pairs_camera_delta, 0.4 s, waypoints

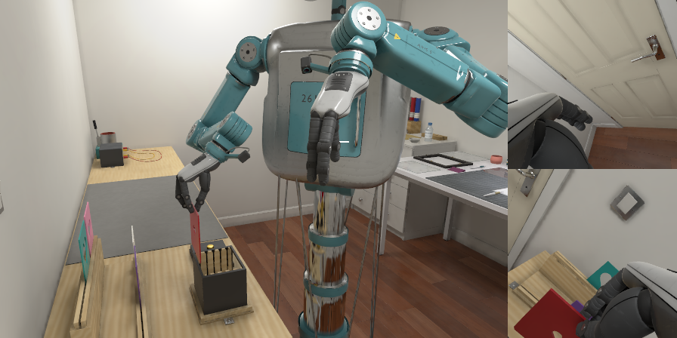R -153 95 906, -6 97 25, -94 3 -34, 0, tips 15 38 124, 21 51 126, 4 52 125. L 110 -8 547, 1 96 28, 42 -26 87, 96, tips 15 12 123, 21 -106 124, 4 -106 125. Base. Camera 635, -1 -96 -28

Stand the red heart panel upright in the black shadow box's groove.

R: position x=+18 y=+18 z=+17 rotation rx=+0.7 ry=+0.1 rz=-1.0 thumb thumb_x=+1 thumb_y=+14 thumb_z=-5 index index_x=-1 index_y=-10 index_z=-4 middle middle_x=+0 middle_y=-5 middle_z=-2 | L: position x=+0 y=+0 z=+0 | base forward=+0 left=+0 turn_left=+0.0
